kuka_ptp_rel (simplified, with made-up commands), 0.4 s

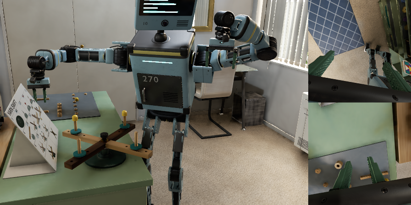R joints 121 87 -98 92 -90 90 -28, 408 -587 126, 1 0 -100, 54 -84 1, 36. L joints 165 71 -102 119 -55 114 -126, 320 351 368, 0 -1 -100, 0 -100 1, 110. Torso joints 442. Base. Camera 1750 451 643, -91 -27 -31, -28 96 1

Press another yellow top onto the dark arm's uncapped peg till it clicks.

R: PTP_REL {A1 -1.80, A2 7.25, A3 -0.36, A4 -6.44, A5 -0.53, A6 -2.66, A7 -13.63}
L: PTP_REL {A1 0.61, A2 -0.21, A3 0.40, A4 -0.33, A5 0.42, A6 0.45, A7 0.16}
SET_torso({t1 -3.1})
